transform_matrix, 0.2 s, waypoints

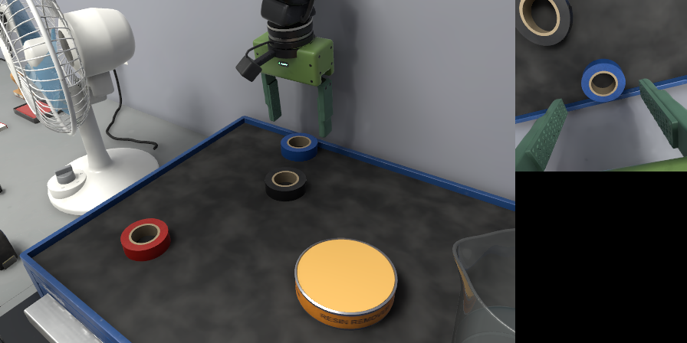R 882 -244 1022, 12 0 -99, 0 100 0, 88. Camera 363 -612 1364, 61 55 -57, 63 -77 -7
matrix: -0.993 0.001 0.119 0.882 0.002 1.000 0.003 -0.244 -0.119 0.003 -0.993 1.022; gripper: 0.088

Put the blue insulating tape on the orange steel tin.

matrix: -0.992 0.001 0.130 0.887 0.001 1.000 0.003 -0.243 -0.130 0.003 -0.992 1.019
